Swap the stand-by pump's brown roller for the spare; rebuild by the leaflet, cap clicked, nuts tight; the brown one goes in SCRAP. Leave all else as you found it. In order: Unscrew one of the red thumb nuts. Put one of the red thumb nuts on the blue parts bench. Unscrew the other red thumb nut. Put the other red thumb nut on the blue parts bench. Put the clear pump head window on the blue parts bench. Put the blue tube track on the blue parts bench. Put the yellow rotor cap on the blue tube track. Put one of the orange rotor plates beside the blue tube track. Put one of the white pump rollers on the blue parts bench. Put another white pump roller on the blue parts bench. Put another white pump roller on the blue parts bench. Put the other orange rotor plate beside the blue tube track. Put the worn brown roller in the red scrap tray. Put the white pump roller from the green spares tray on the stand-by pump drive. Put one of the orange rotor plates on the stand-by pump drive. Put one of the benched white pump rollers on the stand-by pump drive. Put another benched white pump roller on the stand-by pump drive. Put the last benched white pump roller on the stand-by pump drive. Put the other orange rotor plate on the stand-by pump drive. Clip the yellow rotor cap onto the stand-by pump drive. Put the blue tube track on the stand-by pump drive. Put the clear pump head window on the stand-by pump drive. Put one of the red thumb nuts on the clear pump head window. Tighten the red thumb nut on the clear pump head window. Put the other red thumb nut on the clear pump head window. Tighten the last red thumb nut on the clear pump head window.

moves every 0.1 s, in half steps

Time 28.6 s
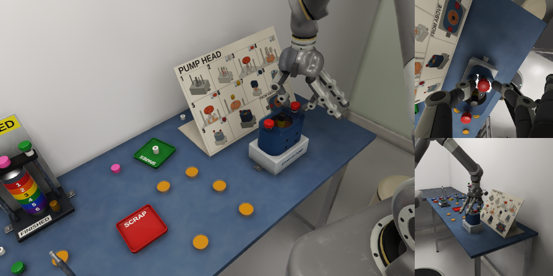C543 R550635427502600498581497442032t500471676i530625657m500527678r470622660e548504352

R500500500500616500500
R500500500498612499500t500504500m500496500r500503497
R500500500498586499500t500505500m500495500
R500500500501552498500t500501500m500499500
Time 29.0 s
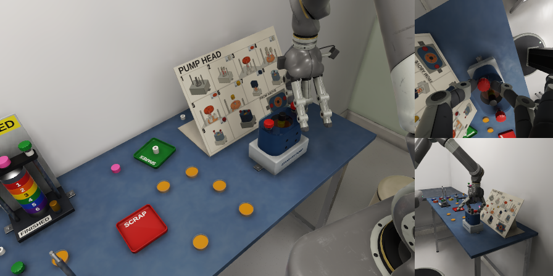C543 R550635427500600496515496401027t500474676i530625657m500524678r470621660e542506352

R501500498500508500500t500508498i500497503m500487496r500502498
R501500498500464500500t500517494i500493506m500473489r500498501
R500500500500424500500t500524490i500493506m500465483r500495504e529492502
R500500500500396500500t500522491i500492506m500469485r500493505
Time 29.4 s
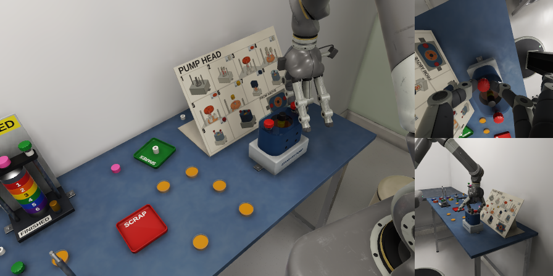C543 R550636427501600496526496404022t500476675i530621661m500521677r470617663e544505352

R500498500500384500500t500520492i500492506m500471487r500495504
R500498500500384500500t500518493i500492506m500474489r500497502
R500498500500386500500t500517494i500492505m500475490
R500498500500388500500t500516495i500492505m500477491r500499500
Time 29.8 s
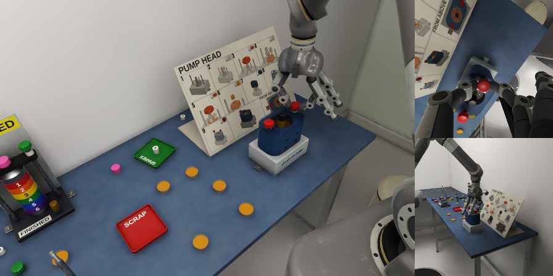C543 R550635427504600499595496469021t500476675i530610668m500521677r470607671e551503352

R500498500499388502500i500492505r500501499
R500498500499390502500t500515495i500492505m500479492
R500500500500392500500t500513495m500480492
R501500498502394501500t500512496m500483494
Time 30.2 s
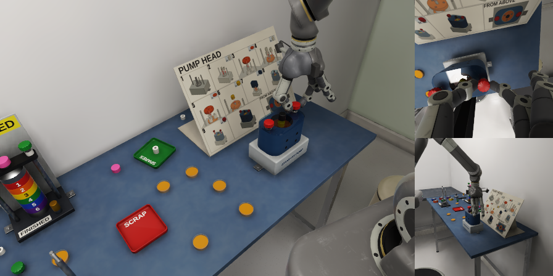C543 R550635427504600502586496551022t500476676i530601674m500521677r470603673e557502351

R501500498499394502500t500510496m500484494e541498498
R500500500499394502500t500510497m500485495
R500500500500396500500t500509497m500486495
R501500498500398500500
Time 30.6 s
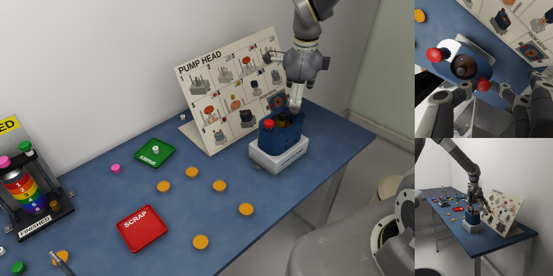C543 R550635427501600504522496597022t500476676i530600675m500521678r470603673e565502351

R501500498500398500500
R500500500499398502500
R500500500499400502500
R500500500500400500500
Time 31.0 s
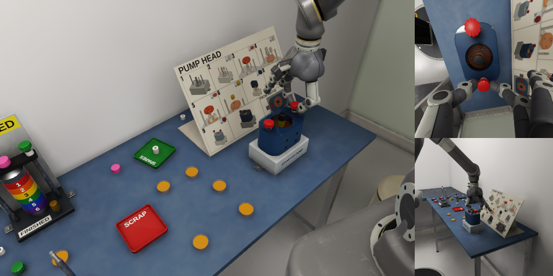C543 R550635427498600503447496585022t500476676i530600675m500521678r470603673e572502352

R501500498500398500500
R500500500500412500500t500505499m500493498r500503499e534510508
R500500500500434500500t500499500m500499500r500501500
R500500500500458500500t500498500m500501500
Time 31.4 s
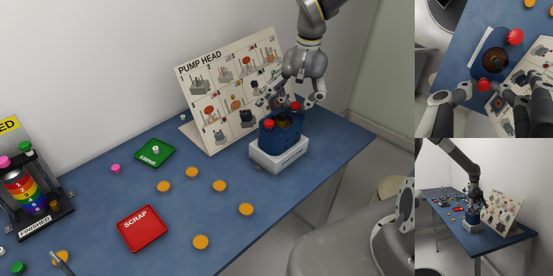C543 R550635427496600501406496534024t500475676i530600675m500522678r470605673e579504353

R500500500500482500500t500497500m500502500
Rt500497500m500503500
Ri500502499r500502499
Ri500508495m500502500r500508495
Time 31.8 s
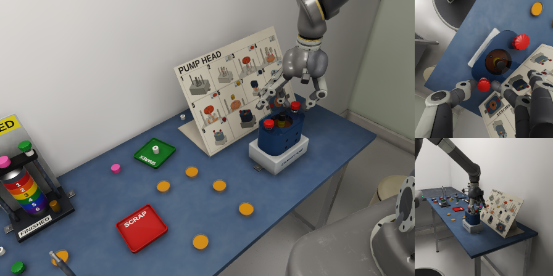C543 R551635427496600501404496526030t500472676i530601674m500525678r470604673e580504353

R500500500500512500500t500499500i500514491r500512491
R500500500500532500500i500514490m500501500r500516488
R500500500498556499500i500514489m500501500
R498500499500582500500i500512491r500510492
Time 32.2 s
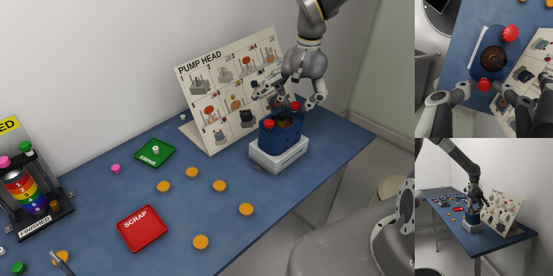C543 R551635427497600502417497556032t500471676i530617663m500526678r470620661e577504353

R498500499500596500500
R500498500500600500500i500505496r500503497
R500498500500602500500r500502498
R498500499500602500500
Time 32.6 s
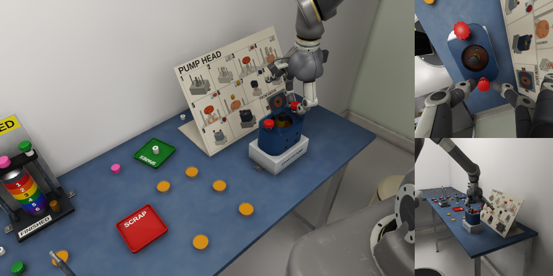C543 R551635427499600503471497596032t500471676i530623658m500527678r470623658e570502351

R498500499500600500500i500502498
R500500500500602500500
R500500500500604500500e473500500
R500500500500604497500
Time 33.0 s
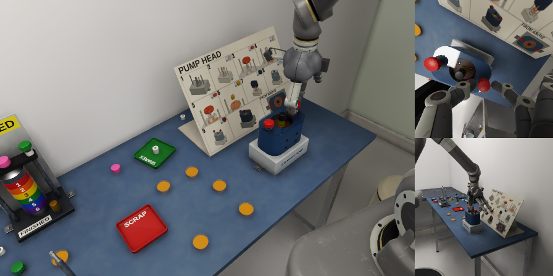C543 R551635427502600503557497582032t500471676i530623659m500527678r470624657e563501351

R500500500500604497500
R499500502500606500500
R500500500500608500500
R500500500500610500500
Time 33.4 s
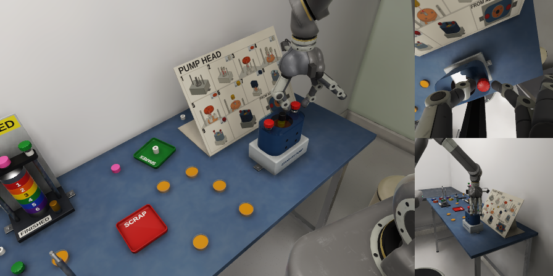C543 R551635427503600500599497514032t500471676i530623659m500527678r470624657e555502351

R500500500501610498500
R500500500501610498500e475506504
R499500502500612500500
R502500501500616500500
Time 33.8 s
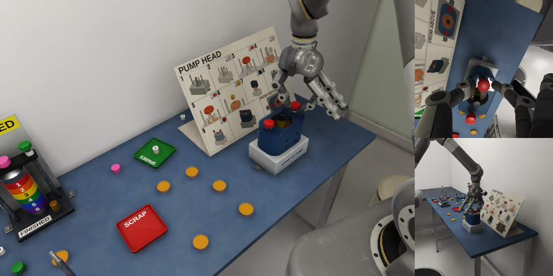C543 R551635427502600497574497433032t500471676i530623659m500527678r470624657e549504352

R500500500500616500500
R498500499500610500500t500504500i500502498m500496500
R501500498500586500500t500505499i500501499m500493498r500499501
R502500501500554500500t500517495i500499501m500475491r500495504
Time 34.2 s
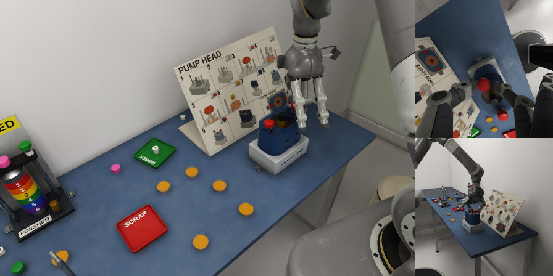C543 R550635427500600497510497401025t500474676i530622660m500522677r470624658e542505351

R500500500498508499500t500504499i500502498m500494499r500499500
R500500500500464500500t500513495i500499500m500480493r500496503
R500500500500424500500t500522490i500496503m500467484r500493505
R500500500500394500500i500493505e533490500
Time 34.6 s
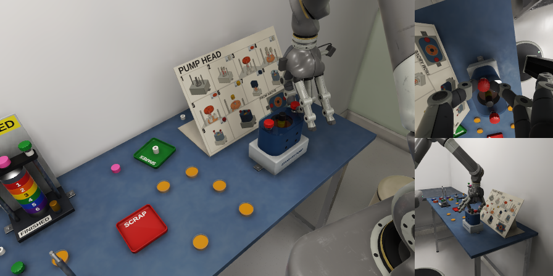C543 R550635427502600496545496411021t500476675i530615665m500521677r470617662e544505352

R500500500500384500500t500521492i500494504m500469486r500492506
R500498500500384500500t500520493i500497502m500471487r500492505
R500498500500386500500t500519493i500499500r500492505
R500498500502388501500t500518493m500473488r500492505
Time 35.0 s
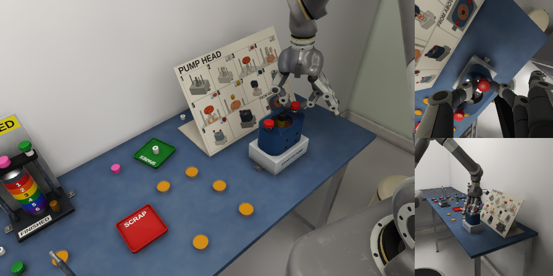C543 R550635427504600498595496469021t500476675i530606672m500521677r470609668e551503352

R501500498502390501500t500517494m500474489r500493504
R501498498500390500500t500516494i500504497m500475490r500493504
R500500500500392500500m500476490r500493504
R500500500499394502500m500477491r500494503e540498500
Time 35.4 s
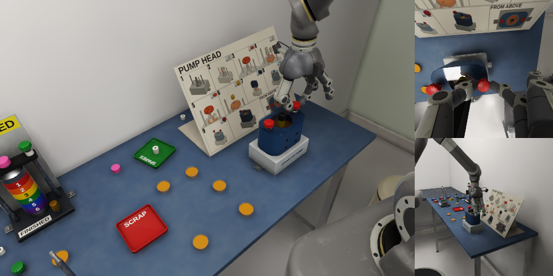C543 R550635427503600502581496559021t500476675i530602674m500521677r470600674e557502351

R501498498499394502500t500515495r500494503
R500500500500394500500m500478491
R500500500500396500500t500514495
R501500498500398500500
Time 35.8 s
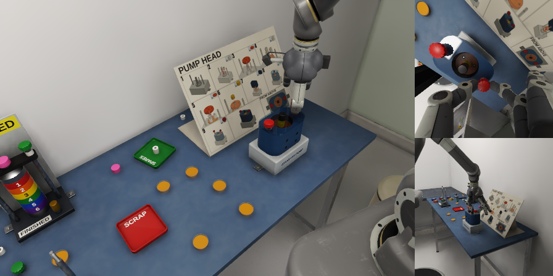C543 R550635427501600504522496597022t500476675i530602674m500521677r470595676e565501351

R501500498500398500500m500479492
R501500498500398500500
R500500500497400500500
R500500500497400500500
